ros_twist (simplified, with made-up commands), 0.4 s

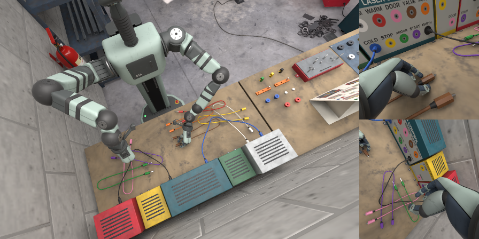R 488 -223 317, -40 -20 -90, 90 8 -42, 11, tips 12 23 104, 13 57 105, 5 36 62, -8 34 55. L 485 15 12, 0 -60 -80, -100 5 -4, 12, tips 13 -22 104, 13 -57 105, 6 -36 62, -8 -34 55. Base. Camera 732 -5 1092, -35 8 -93, 41 91 -8

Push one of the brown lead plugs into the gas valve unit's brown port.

right_twist: {linear: {x: -0.001, y: 0.000, z: 0.000}, angular: {x: 0.00, y: 0.00, z: 0.00}}
right_gripper: {position: 0.011}
right_thumb: {thumb_x: 0.000, thumb_y: 0.000, thumb_z: 0.000}
right_index: {index_x: 0.000, index_y: 0.000, index_z: 0.000}
right_middle: {middle_x: 0.000, middle_y: 0.000, middle_z: 0.000}
right_ring: {ring_x: 0.000, ring_y: 0.000, ring_z: 0.000}
left_twist: {linear: {x: 0.001, y: -0.005, z: -0.008}, angular: {x: 0.00, y: 0.00, z: 0.00}}
left_gripper: {position: 0.004}
left_thumb: {thumb_x: -0.002, thumb_y: -0.014, thumb_z: 0.000}
left_index: {index_x: 0.000, index_y: 0.017, index_z: 0.000}
left_middle: {middle_x: 0.000, middle_y: 0.000, middle_z: 0.000}
left_ring: {ring_x: 0.000, ring_y: 0.000, ring_z: 0.000}
cmd_vel: {linear: {x: 0.000, y: 0.000}, angular: {z: 0.000}}
